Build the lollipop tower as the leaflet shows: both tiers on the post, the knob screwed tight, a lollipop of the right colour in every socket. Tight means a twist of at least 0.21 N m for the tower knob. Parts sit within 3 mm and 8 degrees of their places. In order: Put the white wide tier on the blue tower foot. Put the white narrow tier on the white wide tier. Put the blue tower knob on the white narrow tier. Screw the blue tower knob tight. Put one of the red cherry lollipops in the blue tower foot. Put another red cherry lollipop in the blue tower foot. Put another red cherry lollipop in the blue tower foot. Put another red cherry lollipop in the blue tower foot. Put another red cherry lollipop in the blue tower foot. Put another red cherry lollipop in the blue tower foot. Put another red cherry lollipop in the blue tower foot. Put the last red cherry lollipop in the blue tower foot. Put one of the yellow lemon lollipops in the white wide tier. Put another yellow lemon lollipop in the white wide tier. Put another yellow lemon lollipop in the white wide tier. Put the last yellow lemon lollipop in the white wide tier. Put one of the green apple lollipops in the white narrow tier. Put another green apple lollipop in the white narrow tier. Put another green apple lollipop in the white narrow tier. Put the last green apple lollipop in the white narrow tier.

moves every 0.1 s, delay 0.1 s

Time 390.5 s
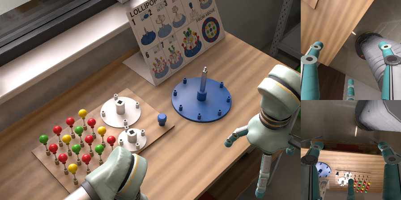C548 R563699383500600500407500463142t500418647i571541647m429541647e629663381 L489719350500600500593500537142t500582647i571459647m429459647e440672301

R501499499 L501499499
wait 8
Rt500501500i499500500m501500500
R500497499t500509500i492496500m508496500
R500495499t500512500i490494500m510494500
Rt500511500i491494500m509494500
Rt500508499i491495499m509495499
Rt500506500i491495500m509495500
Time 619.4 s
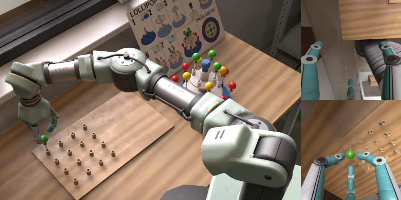C548 R417750441500600500591500459034t500475647i522513646m478513646e488684442 L438696314500600500529500596142t500582647i571459647m429459647e446649246

R501506500
R501512501
R501517501500499500500
R502515500
R502512499
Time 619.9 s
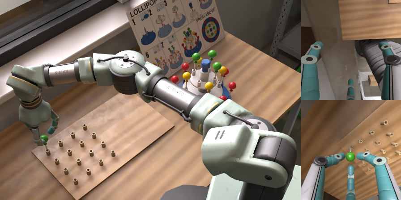C548 R417754442500600500591500459034t500475647i522513646m478513646e488686442 L438696314500600500529500596142t500582647i571459647m429459647e446649246

R502508499t500504500i497498500m503498500
R502504500t500505500i496498500m504498500
R501502500t500505500i496498500m504498500
Rt500505500i496498500m504498500
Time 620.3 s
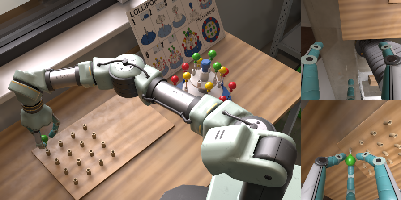C548 R417758442500600500591500459029t500478647i520511646m480511646e488689441 L438696314500600500529500596142t500582647i571459647m429459647e446649246

Rt500504500i496498500m504497500
R502498499i496498500
Rt500503498i496498498m504498498
Rt500506497i492495496m508496496
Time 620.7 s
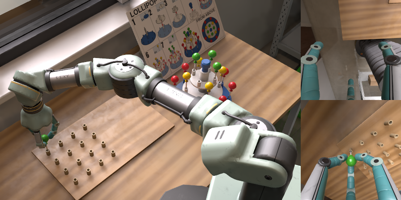C548 R417758442500600500591500459022t500482647i517510647m483510647e487689441 L438696314500600500529500596142t500582647i571459647m429459647e446649246

R502497499t500509496i490494494m511494494
R501485499t500508496
R503471500m509494495
R511459503
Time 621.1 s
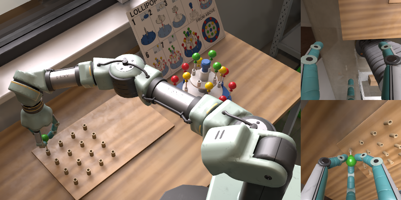C548 R417757442500600500591500459020t500483646i516509646m484510646e488688442 L438696314500600500529500596142t500582647i571459647m429459647e446649246

R523455508t500507497
R539457515500496500500
R551464520499491500500
R559473523499485499500
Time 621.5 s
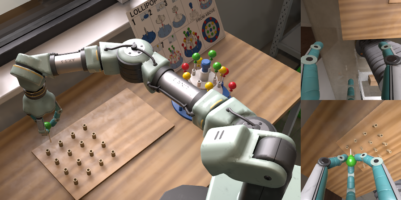C548 R423743444500600501592501460020t500483646i516509646m484509646e494679449 L438696314500600500529500596142t500582647i571459647m429459647e446649246

R561479523499480499500
R561484523500477499500
R561487523500476499500
R561489524500476500500
